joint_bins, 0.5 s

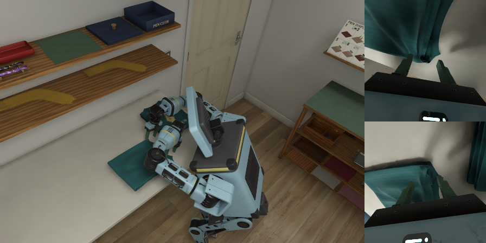R joints 117 40 -81 99 -90 83 -93, 554 -152 76, 12 22 -97, -45 -86 -25, 59. L joints 133 -5 -95 97 97 -96 73, 386 -70 76, 12 21 -97, -46 -85 -24, 61. Torso joints 364. Base. Camera 84 1009 1456, 16 -70 -70, -95 -30 8

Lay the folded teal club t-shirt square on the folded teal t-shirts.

130 112 108 112 125 140 129 147 108 140 126 131 117 152 121 179 126 128 128 128
